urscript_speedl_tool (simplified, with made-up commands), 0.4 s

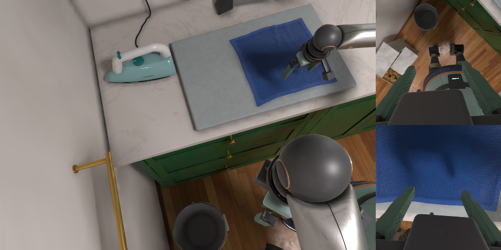R 297 862 517, -5 99 16, 96 0 28, 80. L 101 520 63, 0 100 0, 50 0 87, 80. Camera 1870, -9 93 36, 100 9 0

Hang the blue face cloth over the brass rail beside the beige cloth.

right: speedl(in_tool([0.022, -0.006, 0.093, 0.00, 0.00, 0.00]), a=5)
right: rq_move(0)
left: speedl(in_tool([0.000, 0.000, 0.000, 0.00, 0.00, 0.00]), a=5)
left: rq_move(0)
